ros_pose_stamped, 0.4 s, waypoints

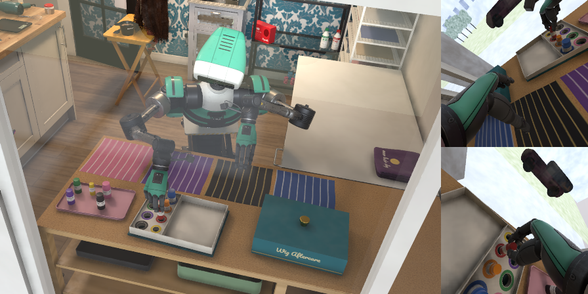R 747 -294 891, 0 -1 -100, 96 -29 0, 12, tips 15 32 124, 24 59 126, 6 60 125, -10 42 56, -22 42 51. L 585 22 976, 0 0 -100, -96 29 0, 96, tips 15 12 123, 21 -106 124, 4 -106 125, -13 -107 122, -28 -104 102. Base. Camera 1880 -330 1993, -79 17 -59, 16 99 7
right_pose: {position: {x: 0.7470, y: -0.2943, z: 0.8913}, orientation: {x: 0.805, y: 0.594, z: -0.002, w: 0.004}}
right_gripper: {position: 0.0120}
right_thumb: {thumb_x: 0.0155, thumb_y: 0.0322, thumb_z: 0.1243}
right_index: {index_x: 0.0243, index_y: 0.0586, index_z: 0.1263}
right_middle: {middle_x: 0.0065, middle_y: 0.0597, middle_z: 0.1250}
right_ring: {ring_x: -0.0105, ring_y: 0.0425, ring_z: 0.0561}
right_little: {little_x: -0.0219, little_y: 0.0416, little_z: 0.0512}
left_pose: {position: {x: 0.5855, y: 0.0221, z: 0.9757}, orientation: {x: -0.594, y: 0.804, z: 0.001, w: 0.001}}
left_gripper: {position: 0.0960}
left_thumb: {thumb_x: 0.0151, thumb_y: 0.0120, thumb_z: 0.1231}
left_index: {index_x: 0.0211, index_y: -0.1057, index_z: 0.1242}
left_middle: {middle_x: 0.0040, middle_y: -0.1062, middle_z: 0.1253}
left_ring: {ring_x: -0.0125, ring_y: -0.1069, ring_z: 0.1215}
left_little: {little_x: -0.0281, little_y: -0.1044, little_z: 0.1022}
base: {forward: 0.0000, left: 0.0000, turn_left: 0.000}

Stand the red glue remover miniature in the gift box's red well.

right_pose: {position: {x: 0.7468, y: -0.2934, z: 0.8840}, orientation: {x: 0.805, y: 0.594, z: -0.002, w: 0.004}}
right_gripper: {position: 0.0004}
right_thumb: {thumb_x: 0.0187, thumb_y: 0.0463, thumb_z: 0.1203}
right_index: {index_x: 0.0226, index_y: 0.0490, index_z: 0.1227}
right_middle: {middle_x: 0.0060, middle_y: 0.0553, middle_z: 0.1230}
right_ring: {ring_x: -0.0107, ring_y: 0.0427, ring_z: 0.0558}
right_little: {little_x: -0.0211, little_y: 0.0407, little_z: 0.0518}
left_pose: {position: {x: 0.5853, y: 0.0220, z: 0.9758}, orientation: {x: -0.594, y: 0.804, z: 0.001, w: 0.001}}
